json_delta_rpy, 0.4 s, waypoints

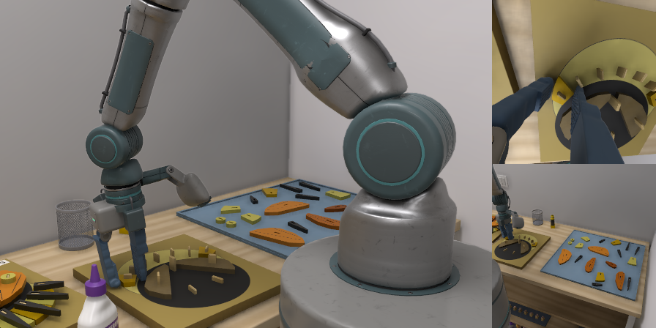R 432 243 34, 0 -11 -99, 7 -99 11, 36. Base. Camera -499 519 472, 86 -46 -24, -47 -88 0

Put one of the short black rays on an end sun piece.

{"arm": {"position": {"x": 0.0, "y": -1.6, "z": 17.5}, "rotation": {"roll": 0.2, "pitch": 0.4, "yaw": 0.0}}, "base": {"forward": 0.1, "left": 0.2, "turn_left": 0.0}}
